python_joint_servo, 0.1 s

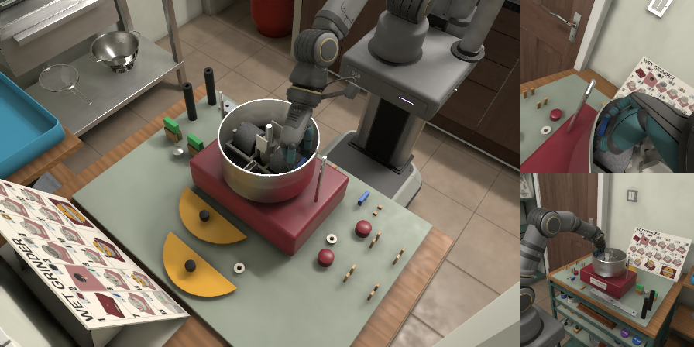R joints 0 27 3 90 29 25 -17, 612 79 187, 4 28 -96, 100 3 5, 18, tips 12 18 104, 14 60 105, 6 38 52. Torso joints 534. Base. Camera 1038 337 828, -45 -38 -81, -65 76 0
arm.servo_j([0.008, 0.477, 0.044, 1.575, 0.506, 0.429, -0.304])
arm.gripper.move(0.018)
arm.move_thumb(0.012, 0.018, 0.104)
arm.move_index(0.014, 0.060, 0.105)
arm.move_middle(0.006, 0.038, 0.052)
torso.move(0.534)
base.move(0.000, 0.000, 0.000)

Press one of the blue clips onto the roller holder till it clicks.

arm.servo_j([0.018, 0.493, 0.056, 1.585, 0.516, 0.411, -0.322])
arm.gripper.move(0.003)
arm.move_thumb(0.013, 0.040, 0.098)
arm.move_index(0.015, 0.039, 0.098)
